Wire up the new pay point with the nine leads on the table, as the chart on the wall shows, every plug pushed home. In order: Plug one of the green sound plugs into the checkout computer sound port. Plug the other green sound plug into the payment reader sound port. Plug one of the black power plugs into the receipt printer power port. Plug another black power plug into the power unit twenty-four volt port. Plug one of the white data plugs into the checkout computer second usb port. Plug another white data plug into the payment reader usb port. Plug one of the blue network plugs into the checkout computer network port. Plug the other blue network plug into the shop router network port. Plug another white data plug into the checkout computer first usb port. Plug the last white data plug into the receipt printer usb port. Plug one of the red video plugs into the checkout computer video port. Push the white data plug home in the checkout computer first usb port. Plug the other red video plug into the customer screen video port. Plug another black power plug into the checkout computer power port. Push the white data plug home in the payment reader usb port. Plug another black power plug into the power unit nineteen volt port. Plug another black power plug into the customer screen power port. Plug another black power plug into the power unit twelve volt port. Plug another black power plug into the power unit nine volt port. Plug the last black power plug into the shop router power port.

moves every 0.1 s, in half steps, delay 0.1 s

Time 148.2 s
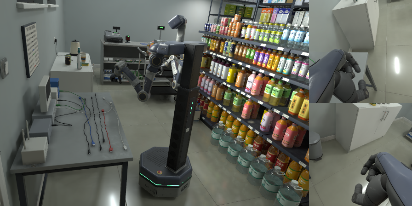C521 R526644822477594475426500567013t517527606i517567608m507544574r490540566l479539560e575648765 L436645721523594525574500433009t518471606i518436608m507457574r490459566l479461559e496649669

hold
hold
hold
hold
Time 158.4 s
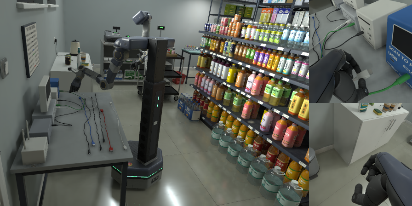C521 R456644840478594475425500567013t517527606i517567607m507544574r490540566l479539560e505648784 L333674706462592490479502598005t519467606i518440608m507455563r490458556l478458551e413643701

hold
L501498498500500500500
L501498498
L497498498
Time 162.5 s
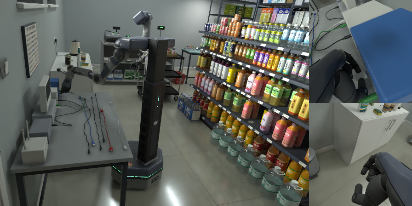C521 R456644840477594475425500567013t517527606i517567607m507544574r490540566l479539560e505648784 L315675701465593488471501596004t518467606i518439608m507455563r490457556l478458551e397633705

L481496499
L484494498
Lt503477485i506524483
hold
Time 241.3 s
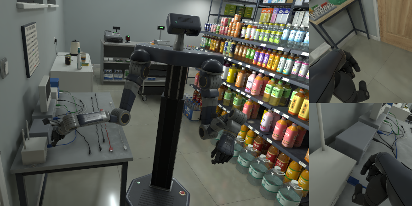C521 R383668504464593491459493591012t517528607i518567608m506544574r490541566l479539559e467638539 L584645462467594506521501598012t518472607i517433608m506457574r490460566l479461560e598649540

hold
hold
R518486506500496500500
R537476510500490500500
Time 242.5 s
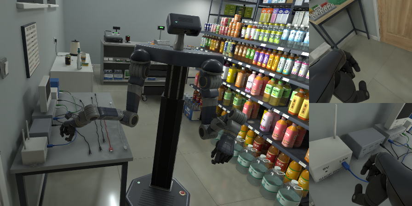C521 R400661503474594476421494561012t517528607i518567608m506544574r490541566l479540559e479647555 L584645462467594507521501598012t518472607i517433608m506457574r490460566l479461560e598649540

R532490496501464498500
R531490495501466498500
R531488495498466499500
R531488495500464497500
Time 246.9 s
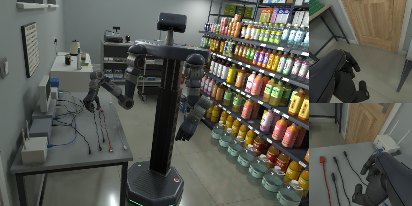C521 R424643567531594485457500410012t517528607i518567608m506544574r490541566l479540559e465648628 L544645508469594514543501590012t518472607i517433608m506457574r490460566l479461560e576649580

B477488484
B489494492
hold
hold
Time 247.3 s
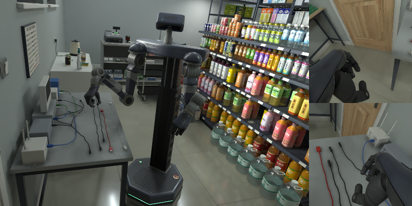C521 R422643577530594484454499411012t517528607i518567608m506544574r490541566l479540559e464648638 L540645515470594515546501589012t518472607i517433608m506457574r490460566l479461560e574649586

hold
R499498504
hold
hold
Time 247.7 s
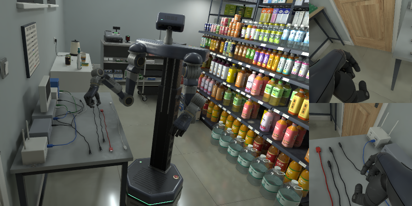C521 R422644577530594484454500411012t517528607i518567608m506544574r490541566l479540559e464648637 L540645514469594515546501589012t518472607i517433608m506457574r490460566l479461560e574649586

hold
hold
R531516478500512500500t500498500i499502500
R560534457500524500500
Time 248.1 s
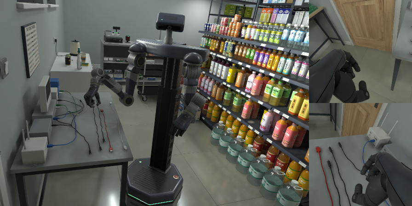C521 R424645574530594483451500413013t517527607i517567608m506544574r490541566l479540559e466649639 L540645514470594515546500589012t518472607i517433608m506457574r490460566l479461560e574649586

R572540448500528500500
R572538448497528500500
R570538447497526500500
R570538447498526499500
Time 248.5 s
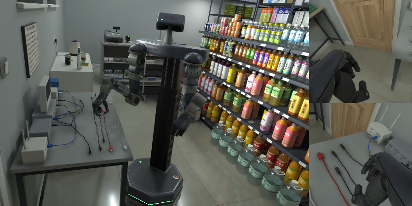C521 R439654562526594477434500425015t517526607i517569608m506544574r490541566l479540559e476650649 L541645514469594515546501589012t518472607i517433608m506457574r490460566l479461560e574649586

R571536445498528499500
R571536445500528500500
R570536447500528500500
R570538447497528500500
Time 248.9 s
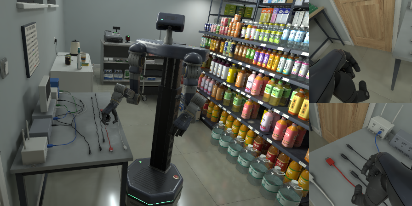C521 R454662550521594472420500440015t517526607i517569608m506544574r490541566l479540559e476650650 L540645514469594515546501589012t518472607i517433608m506457574r490460566l479461560e574649586

R569540449498528499500
R566544449498528499500
R566546449498528499500
R561542453498526499500
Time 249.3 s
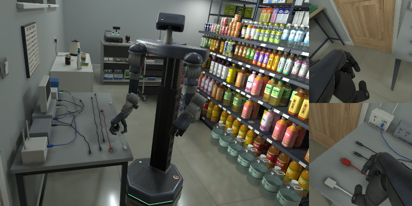C521 R469672538515593468409500458015t517526607i517569608m506544574r490541566l479540559e474650640 L540645514470594515546501589012t518472607i517433608m506457574r490460566l479461560e574649586

R537524472498516499500
R512506494500506500500
hold
hold
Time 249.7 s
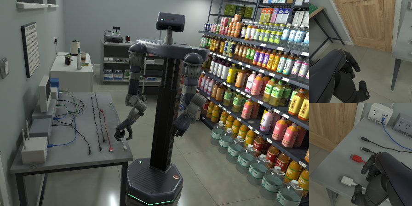C521 R474675534512594467406500465015t517526607i517569608m506544574r490541566l479540559e474649635 L540645514469594515546501589012t518472607i517433608m506457574r490460566l479461560e574649586

hold
R499500502
hold
R499500502
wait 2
R507518487
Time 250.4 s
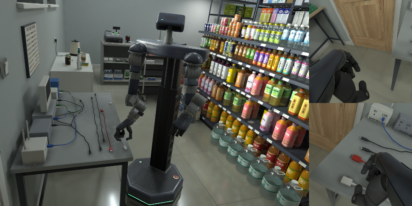C521 R474676534512593467406500465015t517526607i517569608m506544574r490541566l479540559e474649635 L540645514469594515546501589012t518472607i517433608m506457574r490460566l479461560e574649586

R511536474498498499500
R511540478
R507536490
R503528500
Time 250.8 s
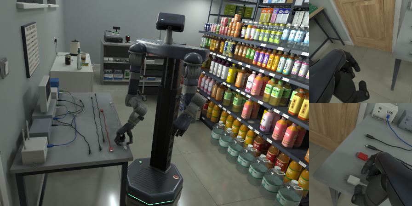C521 R476683529513593467407500464015t517526607i517569608m506544574r490541566l479540559e474648632 L540645514469594515546501589012t518472607i517433608m506457574r490460566l479461560e574649586

R500520503
R499518504
Rt500504500i500495500
Rt500504501
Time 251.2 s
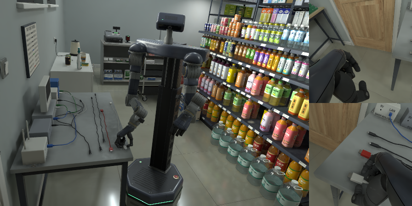C521 R476685529513593465407500464015t517526605i517568607m506544574r490541566l479540559e474648632 L541645515469594515546501589012t518472607i517433608m506457574r490460566l479461560e574649586

hold
Ri501496501
Ri500496501
Rt499502501i500496501
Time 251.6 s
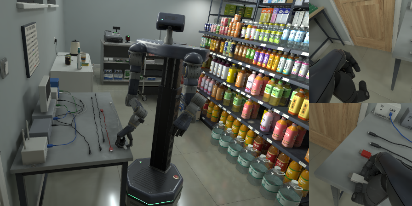C521 R476685529513593465407500464009t518530605i518563607m507544574r490541566l479540559e474648632 L541645514469594515546501589012t518472607i517433608m506457574r490460566l479461560e574649586

Rt499503501i500496501
Rt499504501i500496501
Rt499502500i500498500r500500499
Rt500509496i501492495m500500498r500500497l500500498
Rt501516492i503485491m500500497
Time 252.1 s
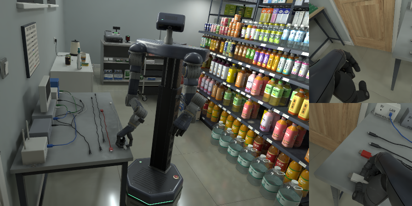C521 R476685529513593465407500464005t518531606i518560607m507544574r490541566l479540559e474648632 L541645514469594515546501589012t518472607i517433608m506457574r490460566l479461560e574649586

Rt501518491i503483490m500500497r500500497l500500497
R498510506t501518491i504482490m500500497r500500497
R499502504m500500497r500500497l501501498
R499488504m500500497r500500497l501501498
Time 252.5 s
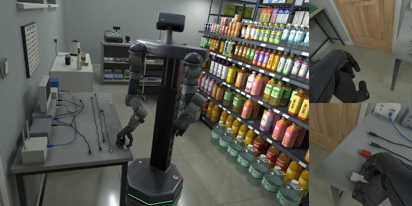C521 R476685529513593466407500464004t519533606i519560607m507544570r490541562l479540556e474648632 L540645514469594515546501589012t518472607i517433608m506457574r490460566l479461560e574649586

R498472506
R499452504t501517491i504483490m500500497r500500497l500500498
R499442504t500512494i503487493m500500497l500500498
R499452502t499508496i502491495m500500497r500501497l500500498
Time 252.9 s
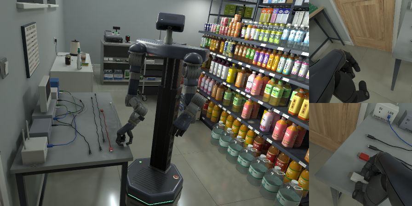C521 R476678529513593466407500464004t519532606i518560608m507544567r490541559l479541553e474648631 L540645514469594515546501589012t518472607i517433608m506457574r490460566l479461560e574649586

R499476502m500500497l500501498
Rm500501498
Rr499501499
hold
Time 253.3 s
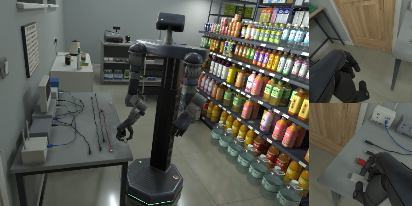C521 R476673529513593466407500464005t518533606i519560608m507544563r490542557l478541551e474648630 L540645514469594515546501589012t518472607i517433608m506457574r490460566l479461560e574649586

hold
R499498502
hold
hold
R500498503
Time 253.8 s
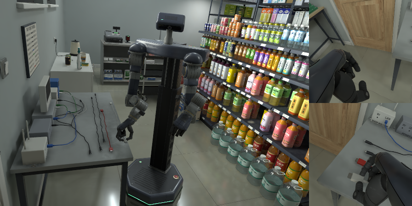C521 R476673529513593466407500464005t518533606i519560608m507545563r490542556l478542551e474648630 L540645514469594515546501589012t518472607i517433608m506457574r490460566l479461560e574649586

hold
hold
hold
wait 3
R469482527500514500500
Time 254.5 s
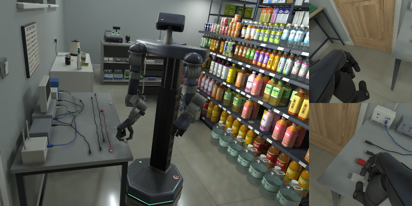C521 R476673529513593466407500464004t518533606i519560608m507545563r490542556l478542551e474648630 L540645514469594515546501589012t518472607i517433608m506457574r490460566l479461560e574649586

R440466553500528500500
R427464563498532499500t501509495r500501499
R426472565499532502500t502511494i502489494
R423484565499532502500t502513494i502487493
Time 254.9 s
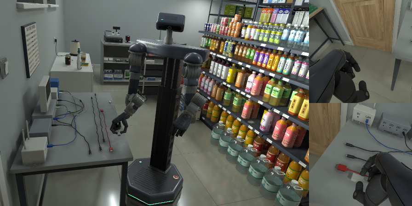C521 R461666542505593464401500485004t518533606i519560608m507545563r490543556l478542551e474649636 L540645514469594515546501589012t518472607i517433608m506457574r490460566l479461560e574649586

R424494564500532500500t502514492i502485491
R423498565500532500500i503486492m500501499
R423498565500532500500t501512493i501488493
R423500565500532500500t501507496i499492495l500501499
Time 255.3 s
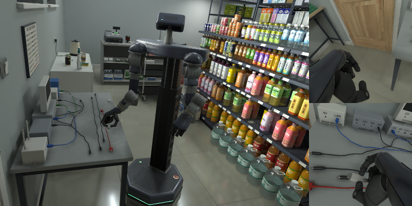C521 R444665556497593463400500509005t519533606i518560608m507545562r490543556l478542551e475650644 L540645514469594515546501589012t518472607i517433608m506457574r490460566l479461560e574649586

R423500565500532503500i502492496
R423500565500532503500
R424498564500532500500
R424498564500534500500
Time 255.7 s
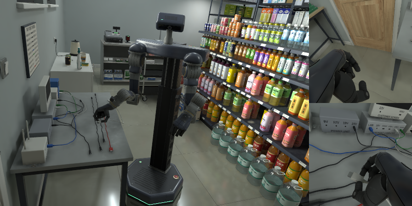C521 R427665570487593465406500533005t519533606i519560608m507546562r490543555l478543550e476650649 L540645514469594515546501589012t518472607i517433608m506457574r490460566l479461560e574649586

R423500565499534502500
R422500564499534502500
R423498563499532502500
R424498564500532500500t500509495i501491495l500499501
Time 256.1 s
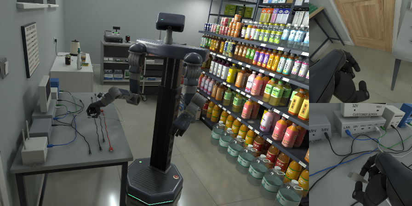C521 R409665584478592468417500556005t519533606i519560608m507546562r490543555l478543550e476650649 L540645514469594515546501589012t518472607i517433608m506457574r490460566l479461560e574649586

R424500564500534500500t500508496i501492496
R424500564499534502500i502491495
R423498563499532502500
R424498564500532500500
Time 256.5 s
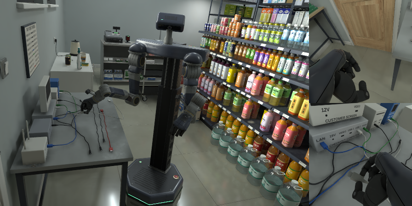C521 R392665598471592474434500575005t519533606i519560608m507546562r490543555l478542551e474650644 L540645514469594515546501589012t518472607i517433608m506457574r490460566l479461560e574649586

R424500564502532501500
R423502563500530503500t500511495i501489494
R423504563499530502500t500513493i501487492
R428508559499532502500t501515492i502485491
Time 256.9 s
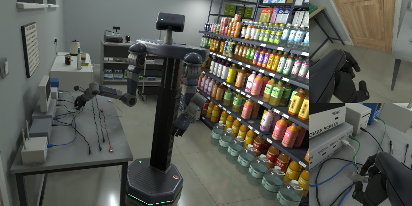C521 R375666612466592482453500588005t519533606i518560608m507546562r490543555l478542551e467648636 L540645514469594515546501589012t518472607i517433608m506457574r490460566l479461560e574649586

R433514553499532502500t502517490i504483490
R444530533500532500500t501518489i504482488
R458538514500530500500
R480526503500518503500
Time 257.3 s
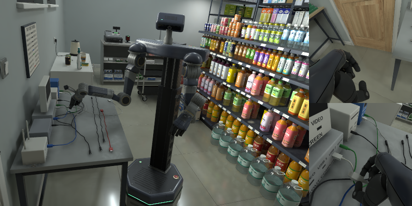C521 R362672619463592490475501597005t519533606i518560608m507546562r490543555l478542551e458645629 L540645514469594515546501589012t518472607i517433608m506457574r490460566l479461560e574649586

R496508502
Rt501517490i504483489
R502498501500500500500t500512493i502487492l501501499
Rt500508496i502491496r500501499
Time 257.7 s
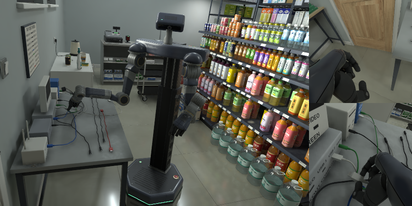C521 R361673620461592491478500597005t519533606i518560608m507546562r490543555l478542551e457645629 L540645514469594515546501589012t518472607i517433608m506457574r490460566l479461560e574649586

R498500499r500501500
R477504494501492496500i502491495
R457508488501484491500t499508496l500499501
R453508486503484490500t500509495i502490494
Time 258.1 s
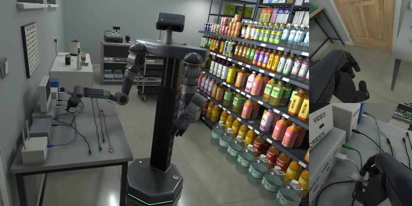C521 R356674618465593490472500596005t519533606i518560608m507546562r490544555l478542550e453643627 L540645514469594515546501589012t518472607i517433608m506457574r490460566l479461560e574649586

R458506487503488492500t500511494i502488493
R467502491t500513493i502486492
R477500494500498500500t501515492i503485491
R487498498t501514492
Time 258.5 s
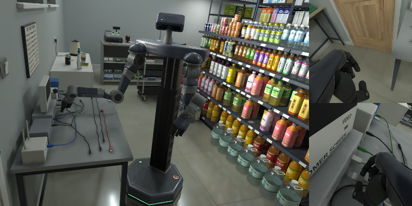C521 R349676615469595489467500594005t519533606i518560608m507546562r490544556l478542551e446639624 L540645514470594515546501589012t518472607i517433608m506457574r490460566l479461560e574649586

R497498500t500509495i502490494l500501499
Rt500508496i502491495
Rl501500500
hold
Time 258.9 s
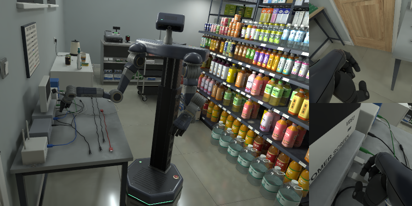C521 R348676615469595489467500594005t519533606i518560608m507546562r490544556l478542550e446638624 L540645514470594515546501589012t518472607i517433608m506457574r490460566l479461560e574649586

hold
hold
R504498501
hold
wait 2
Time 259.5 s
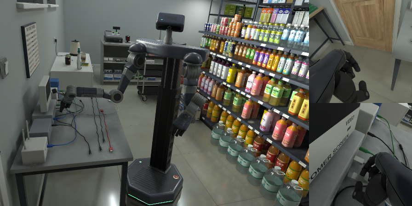C521 R348676615469595489467500594005t519533606i518560608m507546562r490544556l478542551e446639624 L540645514470594515546501589012t518472607i517433608m506457574r490460566l479461560e574649586

R497498500502506501500
R494498501502510504500
R496498499502506504500
R497500500
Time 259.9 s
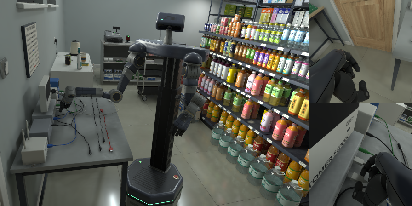C521 R347676615467594492471498596005t519533606i518560608m507546562r490544556l478542551e445638623 L540645514470594515546501589012t518472607i517433608m506457574r490460566l479461560e574649586

R496500499
R496498499
R496498499
R494498498i502490494
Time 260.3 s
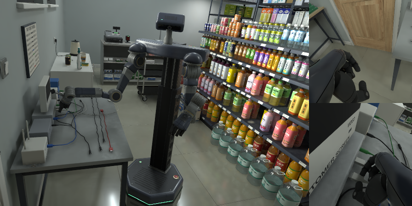C521 R346676615467594492471498596005t518533606i518560608m507546562r490544556l478542551e444637622 L540645514469594515546501589012t518472607i517433608m506457574r490460566l479461560e574649586

R492498497t500511494i502488493
R491498499t501512493i503486492
Rt502514492i504485490
R494498498t503516491i503483489
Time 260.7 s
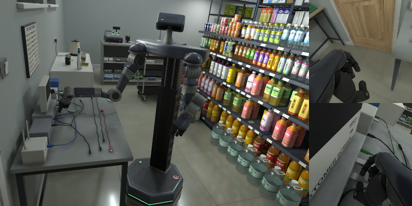C521 R346676615467594492472498596005t517533606i520560608m507546562r490544556l478542551e443636622 L540645514469594515546501589012t518472607i517433608m506457574r490460566l479461560e574649586

Rt503517490i502481487
hold
hold
hold
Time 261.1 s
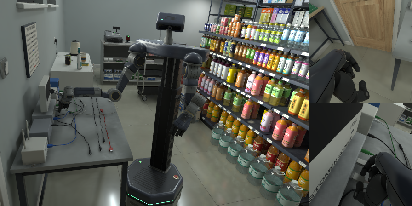C521 R345676615467594492471498596005t517533606i518561608m507546562r490544556l478542551e443636622 L540645514469594515546501589012t518472607i517433608m506457574r490460566l479461560e574649586

hold
hold
R495498496t504520488i505479485
R492496497t504522487i505477484
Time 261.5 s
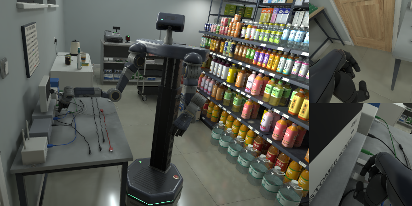C521 R345676614467594492471498596005t517533606i518561608m507546562r490544556l478542551e443636622 L540645514469594515546501589012t518472607i517433608m506457574r490460566l479461560e574649586

R489496495t504522486i506477483
R487496493
R486494492
R484494491
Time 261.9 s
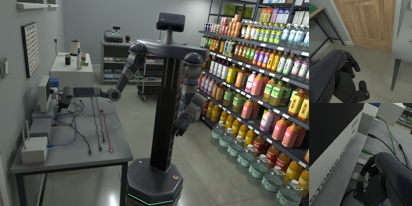C521 R345676614467594493472498596005t517533606i518561608m507546562r490544556l478542551e442635621 L541645514469594515546501589012t518472607i517433608m506457574r490460566l479461560e574649586

R481494492
R481496492
R485496494
R484496491
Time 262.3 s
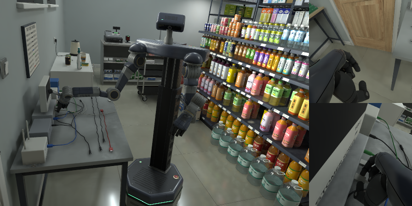C521 R343676614468594493472498596005t516534606i518561608m507546562r490544556l478542551e440634621 L541645514469594515546501589012t518472607i517433608m506457574r490460566l479461560e574649586

hold
hold
hold
R495496496499498502500
R503498500
